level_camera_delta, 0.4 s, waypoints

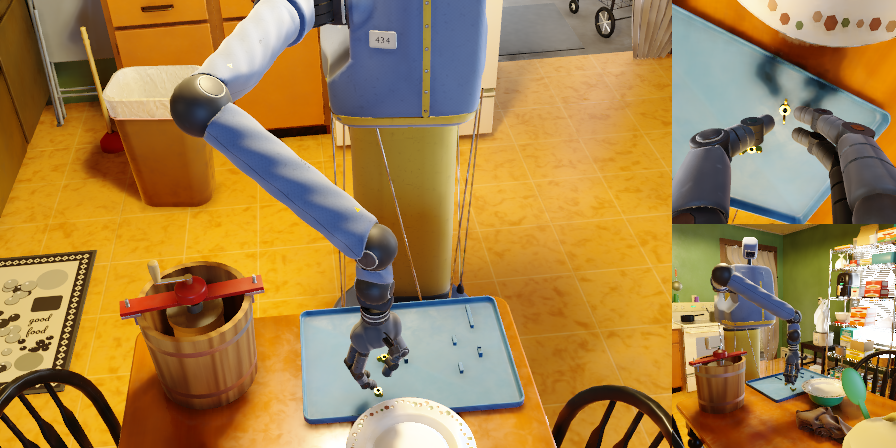R 18 1366 1167, 0 100 0, -91 0 -42, 22, tips 0 -23 177, 15 21 178, -15 22 178. Base. Camera 1436, -3 63 78, 100 5 0

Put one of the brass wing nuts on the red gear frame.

R501548498499503499501t500500501i500500500m500500500 B500500500
